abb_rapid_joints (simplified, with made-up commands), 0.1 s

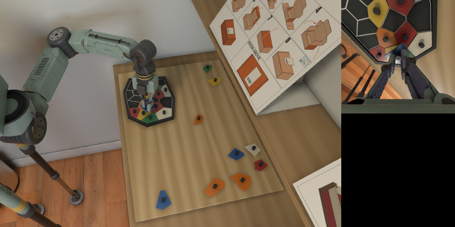R joints -67 99 76 112 -108 -99 78, 649 60 81, -4 -6 -100, 81 -59 1, 12. Torso joints 596. Base. Camera 542 -578 859, 19 58 -80, 95 -31 0
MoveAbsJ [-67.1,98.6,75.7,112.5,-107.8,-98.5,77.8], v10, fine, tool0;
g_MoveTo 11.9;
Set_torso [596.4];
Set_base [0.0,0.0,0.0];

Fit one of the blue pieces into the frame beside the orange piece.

MoveAbsJ [-74.8,99.5,75.8,115.3,-110.5,-99.7,99.5], v400, fine, tool0;
g_MoveTo 8.0;
Set_base [0.0,0.1,0.0];
